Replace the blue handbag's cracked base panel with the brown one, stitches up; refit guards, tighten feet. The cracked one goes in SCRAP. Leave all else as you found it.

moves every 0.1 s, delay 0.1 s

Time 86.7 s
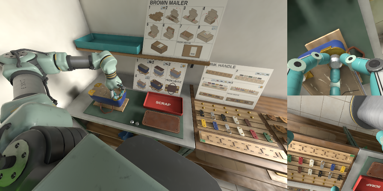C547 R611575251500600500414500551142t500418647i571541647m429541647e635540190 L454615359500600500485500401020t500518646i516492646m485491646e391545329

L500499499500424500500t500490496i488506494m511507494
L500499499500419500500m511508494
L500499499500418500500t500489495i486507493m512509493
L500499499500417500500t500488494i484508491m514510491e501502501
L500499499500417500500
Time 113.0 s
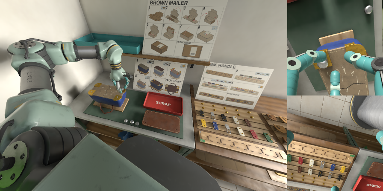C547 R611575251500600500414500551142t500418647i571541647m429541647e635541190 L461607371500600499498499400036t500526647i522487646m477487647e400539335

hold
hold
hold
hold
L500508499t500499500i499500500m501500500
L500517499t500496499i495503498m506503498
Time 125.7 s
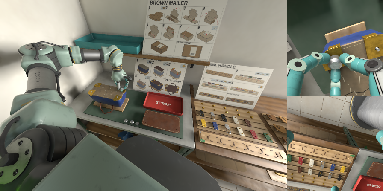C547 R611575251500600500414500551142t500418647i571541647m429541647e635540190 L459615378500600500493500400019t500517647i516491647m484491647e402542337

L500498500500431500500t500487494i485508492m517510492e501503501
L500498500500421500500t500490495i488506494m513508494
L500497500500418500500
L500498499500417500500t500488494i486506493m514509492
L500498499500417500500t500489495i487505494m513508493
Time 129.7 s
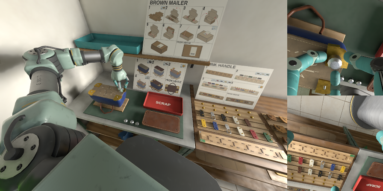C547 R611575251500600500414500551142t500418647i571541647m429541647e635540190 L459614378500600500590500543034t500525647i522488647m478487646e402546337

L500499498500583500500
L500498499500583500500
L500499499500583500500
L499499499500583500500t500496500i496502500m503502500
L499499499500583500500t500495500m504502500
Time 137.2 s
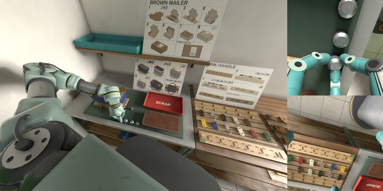C547 R611575251500600500414500551142t500418647i571541647m429541647e635540190 L457648336500600500543500410018t500517646i515492646m485492645e394558332

hold
Li488508494
hold
Lt500496498i494504497m505502498
Lt500501500i499500500m500501500
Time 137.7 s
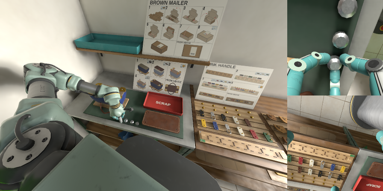C547 R611575251500600500414500551142t500418647i571541647m429541647e635540190 L457648336500600500543500410019t500517646i516491646m485491645e394558332

Lt500502500i501499500m499499500
Lt500502500i502499500m498499500
Lt500503500i503498500m497498500
Lt500503500i503498500m497498500
Lt500503500i503498500
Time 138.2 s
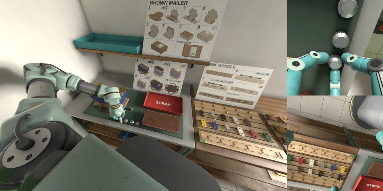C547 R611575251500600500414500551142t500418647i571541647m429541647e635540190 L457648336500600500544500410026t500521646i518490647m482490646e394558332

L500499499t500503500
Lt500502500
Lm499500501
L500498499
L500496499
L500488499t500502500i502499500m498499500
L500476500
L499460500500499500500t500508500i507496500m493496500
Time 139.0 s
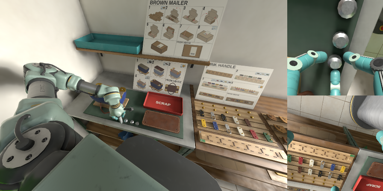C547 R611575251500600500414500551142t500418647i571541647m429541647e635540190 L457647336500600500543500410032t500524646i521488647m479488646e394558332

L499444499500496500500t500514500i512493500m488493500
L499434499500482499500t500512500
L499433499501460498500e485483485
L497437500501441497500
L494441502500429497500
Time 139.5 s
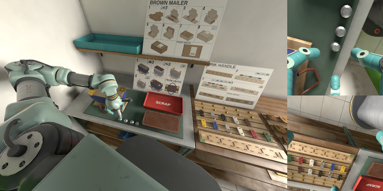C547 R611575251500600500414500551142t500418647i571541647m429541647e635540190 L457627336501600500557500418060t500539646i533481647m467481646e388552327

L486448509499425496500
L475458516498424496500
L464471524498423495500
L457483528498423495500
L453492531497424495500
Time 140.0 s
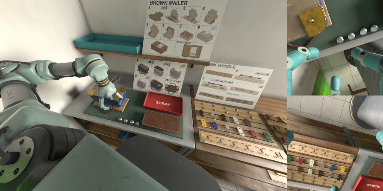C547 R611575251500600500414500551142t500418647i571541647m429541647e635540190 L451608341505600503600495502062t500539646i534480647m466481646e381552318

L452497532496424495500
Re500499501 L451499533496424494500e486514476
L452499533496424494500e489513480
L452499533495424494500e492513484
L452499532494424493500
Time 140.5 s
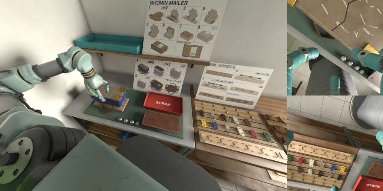C547 R611575252500600500414500551142t500418647i571541647m429541647e635540190 L433606354509599505547491588062t500539646i534480647m466481646e373557307

L452499532493424493500
L451500532493424493500
L454503530492427493500
L459508527493432493500e500503499
L470510520494446494500e501505501
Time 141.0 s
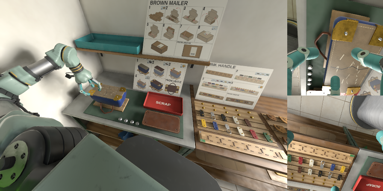C547 R611575252500600500414500551142t500418647i571541647m429541647e635540190 L414607367513599507449501586062t500539646i534480647m466481646e371559303

L482507511497466496500
hold
L498500500500495500500
hold
hold
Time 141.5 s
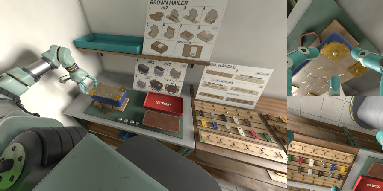C547 R611575252500600500414500551142t500418647i571541647m429541647e635540190 L407610373515598508415509552062t500539646i534480647m466481646e371561303

L501506499
L501513499500499500500
L501518498
L500519498t500496500i496502500m504502500
L500513498t500495500i495503500
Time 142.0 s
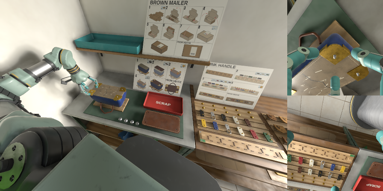C547 R611575252500600500414500551142t500418647i571541647m429541647e635540190 L407613373515599508414509551062t500539646i534480647m466481646e371561303

L500508498t500495500m504502500
L500503499t500495500i495503500m504502500
Lt500495500i495503500m504502500
L500500499t500495500m504502500
L500500499t500501500i500500499m504502500
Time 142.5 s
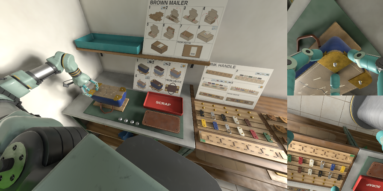C547 R611575252500600500414500551142t500418647i571541647m429541647e635540190 L407617373515598508414509551047t500532647i528484647m473484647e371561303

Lt500499500i497501499m501501500
Lt500494498i492504497m505503498
Lt500490497i487507496m509506497
Lt500489496i486509495m512507495
Lm510506497
L500500499t500490497
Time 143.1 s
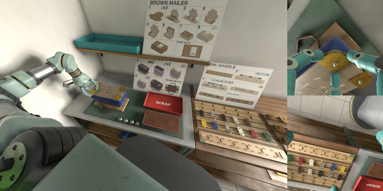C547 R611575252500600500414500551142t500418647i571541647m429541647e635540190 L407617373515598509414509551044t500530646i526485646m475486645e371561303

L500494499500501501500
L500484499500504501500
L507473500502516502500
L518465502504536504500
L534468504507554506500
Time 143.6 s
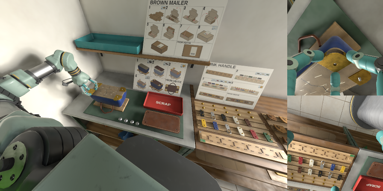C547 R611575252500600500414500551142t500418647i571541647m429541647e635540190 L407613373515599508419507557043t500530646i525485646m475486646e372560304

L548478507508566508500
L558489508508571508500i489509496m511505496
L563496509507572508500
L564498509506573507500e531478541
L564498509506573507500e535477542
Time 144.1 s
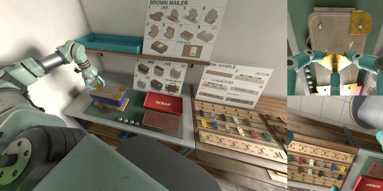C547 R611575252500600500414500551142t500418647i571541647m429541647e635540190 L424606375511599507484495599043t500530646i526485646m475485646e377554314

L564498509506573506500e539474542
L564498509506573506500
L563498510505573506500
L563498510504573505500
L563499509503573505500
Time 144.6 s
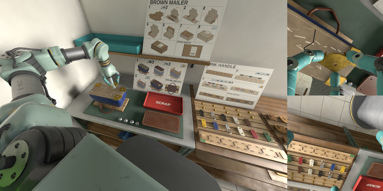C547 R611574251500600500414500551142t500418647i571541647m429541647e635540190 L449606379507600505574491567043t500530646i526485646m475485646e392544330

L564500509503573504500
L561505509502573504500i489510495m510506496
L557516508502573504500
L545531506501573504500
L530546504501573503500
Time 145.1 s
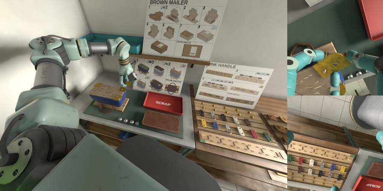C547 R611574251500600500414500551142t500418647i571541647m429541647e634540190 L474608383504600502596497474043t500530646i526486646m475485646e413538343

L516556502500571503500
L506563500500566502500
L501565499500552501500
L499565499500532501500e516531507
L499558499500515500500i488507496e516528506
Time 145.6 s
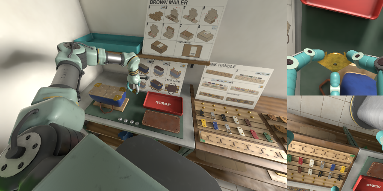C547 R611574251500600500414500551142t500418647i571541647m429541647e634540190 L482629384500600500537500407043t500530646i526486646m475485646e425546348

L499546499e513524504
L499530499
L499516499
hold
hold
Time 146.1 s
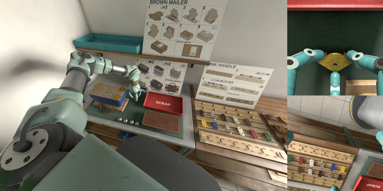C547 R611574251500600500414500551142t500418647i571541647m429541647e634540189 L481647384500600500525500403043t500530646i526486646m475485646e429555350

hold
hold
Lt500493498i491506497m508505497
Lt500498499i497502499m503502499
Lt500501500i501500500m499500500
Lt500502500i502499500m498499500
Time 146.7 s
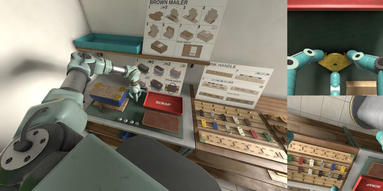C547 R611574251500600500414500551142t500418647i571541647m429541647e634540190 L482647384500600500525500403044t500530646i526486646m475485646e429555350

Lt500503500i503498500m497498500
Lt500504500i503498500m496497500
Lt500502500
Lt500502500i502498500m497498500
L500498499
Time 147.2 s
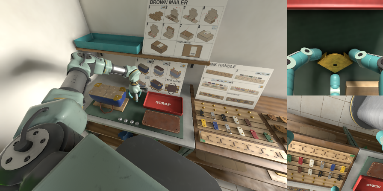C547 R611574251500600500414500551142t500418647i571541647m429541647e634540190 L481648384500600500525500403054t500535646i530483647m470482646e429555350

L500496499
L500493499
L499482499
L499470499t500504500i503498500m497499500
L499451499500498500500
L500436499500494500500
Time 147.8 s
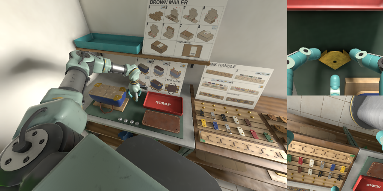C547 R611574251500600500414500551142t500418647i571541647m429541647e634540190 L481642384500600500525500403058t500538646i532481647m468481646e427551349

L499423500499477499500m499499500
L495419500497458499500
L478425501495443499500
L459437503494436500500
L437458505494434500500
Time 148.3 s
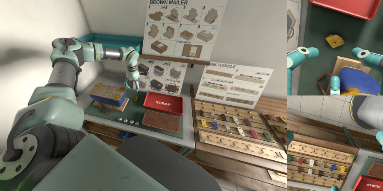C547 R611574251500600500414500551142t500418647i571541647m429541647e634540190 L479614385502600498563497423062t500539646i534480647m466481646e419538345

L423477506494434501500
L415491507493434502500
L413497507493434503500
L413499508492434504500
L413500507492435505500e471508481
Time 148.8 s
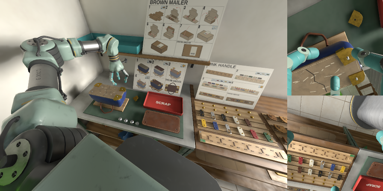C547 R611574251500600500414500551142t500418647i571541647m429541647e635540190 L452606387505600492600494494062t500539646i534480647m466481646e404539338

L415500507492436505500
L420500506492440506500
L433505505493448506500
L449509503494458505500
L468509501496473504500
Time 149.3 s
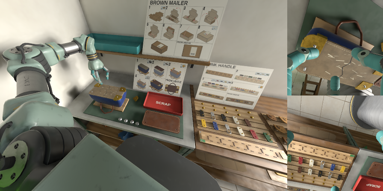C547 R611575251500600500414500551142t500418647i571541647m429541647e635540190 L420607391508599487570504571062t500539646i534480647m466481646e395543331

L484505500498486502500
hold
hold
hold
hold
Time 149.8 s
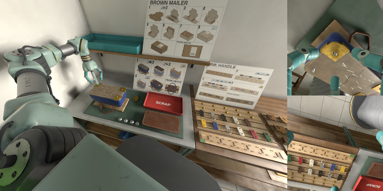C547 R611575251500600500414500551142t500418647i571541647m429541647e635540190 L412610391508598485551509585062t500539646i534480647m466481646e394545331

hold
L501498499
hold
L502498498
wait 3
L499506498
L499514498
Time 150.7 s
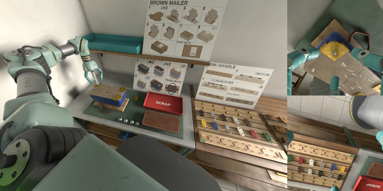C547 R611575251500600500414500551142t500418647i571541647m429541647e635540190 L412610391508598485551509585062t500539646i534480647m466481646e394545331

L499520498
L499520498t500497500i497502500m503502500
L500513499t500496500i496503500m504502500
L500507499t500496500i496503500m504502500
L500502499t500496500i496502500m504502500
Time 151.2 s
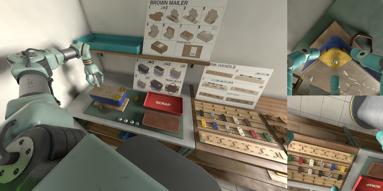C547 R611575251500600500414500551142t500418647i571541647m429541647e635540190 L412617391508598485551509585056t500536646i531482647m469482646e394547331

L500501499t500496500i496502500m504502500
Lt500496500i496502500m504502500
L500500498t500496500i496502500m504502500
Lt500501500i500500499m504503500
Li500500499
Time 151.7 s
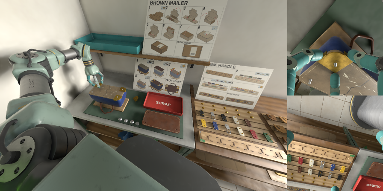C547 R611575251500600500414500551142t500418647i571541647m429541647e635540190 L412617391508598485552509585048t500532646i528484647m472484646e394548332

Lt500497499i495503498m503502499
Lt500493499i491505498m507504498
hold
L500500499t500493499i491505498m507504498
L500494499t500492498i490506497m508505497
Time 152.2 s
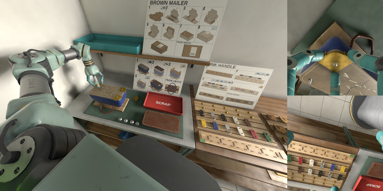C547 R611575251500600500414500551142t500418647i571541647m429541647e635540190 L412617391509598485552509585045t500532647i527485646m474485646e394548332

L500484498t500491497i489507496m508505497
L507473496501501501500t500490497i488508496m509505497
L521465492502502501500i487508495m510506496
L540469487503503501500
L559478481504504501500
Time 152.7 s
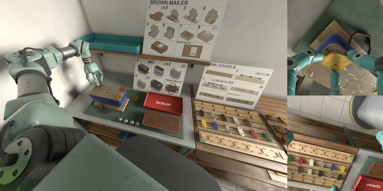C547 R611575251500600500414500551142t500418647i571541647m429541647e635540190 L414612391508599485552509585043t500531646i526485646m475486646e393546330

L572489477504504501500
L580495475504505502500
L582498475503505501500
L583498474503505501500
L583498474504504501500
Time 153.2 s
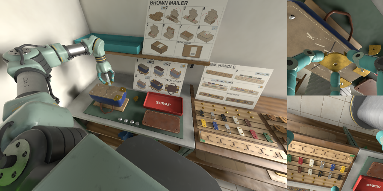C547 R611575251500600500414500551142t500418647i571541647m429541647e635540190 L440607383505599490557505582043t500531646i525484646m475486646e395543332

L582498474504504501500t500490497i488510495m512505496
L582501474504504501500
L581504475504504501500
L572519478503504501500
L556540482503504501500
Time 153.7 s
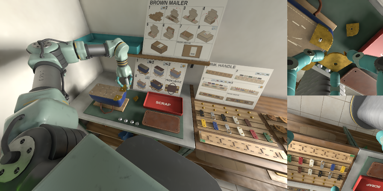C547 R611575251500600500414500551142t500418647i571541647m429541647e635540190 L472607373502600495562502579043t500531646i526485646m476486646e410541341

L536560488503504501500
L518574493503504501500
L506577496503503501500e517535508
L500573498e513536505
L498561499e510531503
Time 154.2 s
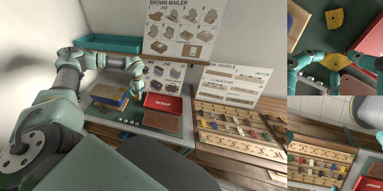C547 R611575251500600500414500551142t500418647i571541647m429541647e634540190 L487629369500600499566501575043t500531646i526486646m476485646e423551348

L499546499e509527502
L499529499e506518501
L500515499e505509501
Li487508495m510506496
hold
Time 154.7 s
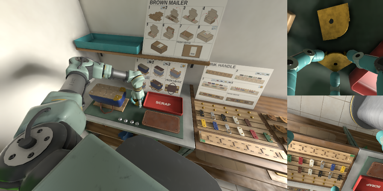C547 R611575251500600500414500551142t500418647i571541647m429541647e634540190 L488648369499600500566500575043t500531646i526485646m476485646e426560349

hold
hold
hold
L498500500
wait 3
Lt500495498i494504498m506503498
Lt500499500i500500501m501500500
